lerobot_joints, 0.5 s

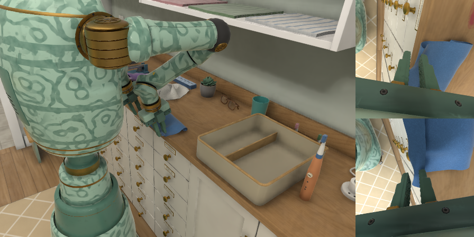R joints 97 6 -141 129 -160 75 31, 289 -90 28, 28 0 -96, 96 0 28, 16. L joints 74 29 -122 132 59 -103 60, 294 115 28, 38 1 -93, 93 -1 38, 16. Torso joints 386. Base. Camera -200 -851 600, 52 70 -49, 81 -58 3
{"right_j1.pos": 97.0, "right_j2.pos": 6.4, "right_j3.pos": -141.0, "right_j4.pos": 129.2, "right_j5.pos": -160.1, "right_j6.pos": 75.3, "right_j7.pos": 30.9, "right_grip.pos": 15, "left_j1.pos": 74.1, "left_j2.pos": 28.6, "left_j3.pos": -121.9, "left_j4.pos": 132.3, "left_j5.pos": 59.0, "left_j6.pos": -102.8, "left_j7.pos": 60.0, "left_grip.pos": 15, "t1.pos": 385.9, "forward.pos": 0.0, "left.pos": 0.0, "turn_left.pos": 0.0}

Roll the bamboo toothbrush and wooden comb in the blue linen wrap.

{"right_j1.pos": 102.7, "right_j2.pos": 9.4, "right_j3.pos": -136.4, "right_j4.pos": 134.6, "right_j5.pos": -150.9, "right_j6.pos": 73.9, "right_j7.pos": 27.2, "right_grip.pos": 15, "left_j1.pos": 79.4, "left_j2.pos": 29.8, "left_j3.pos": -117.8, "left_j4.pos": 137.8, "left_j5.pos": 71.1, "left_j6.pos": -103.8, "left_j7.pos": 59.3, "left_grip.pos": 15, "t1.pos": 386.0, "forward.pos": 0.0, "left.pos": 0.1, "turn_left.pos": 0.0}
